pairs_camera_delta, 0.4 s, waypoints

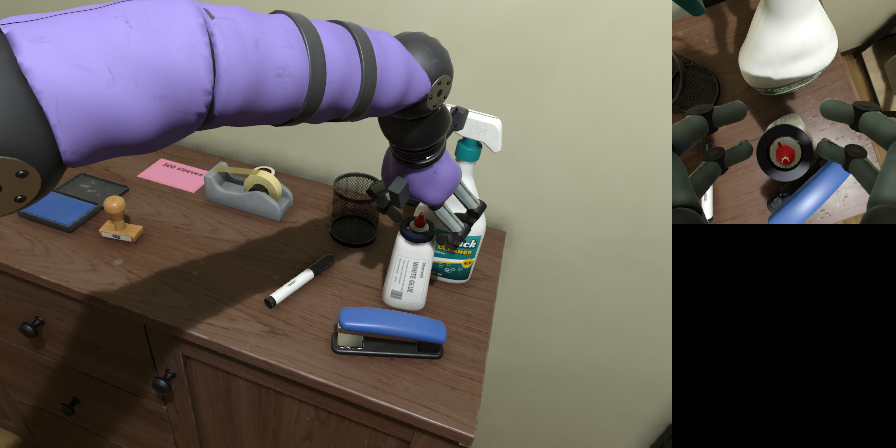R 121 -5 648, 21 52 83, 77 43 -47, 53, tips 18 -35 135, 18 35 134, -18 35 135, -18 -34 135. Camera 518, 7 -79 -61

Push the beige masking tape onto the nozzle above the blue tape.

position x=-21 y=-45 z=-28 rotation rx=+0.1 ry=-0.5 rz=-0.4 grip=+1 thumb thumb_x=+0 thumb_y=+0 thumb_z=-1 index index_x=+0 index_y=+0 index_z=+0 middle middle_x=+0 middle_y=+0 middle_z=+0 ring ring_x=+0 ring_y=+0 ring_z=+1
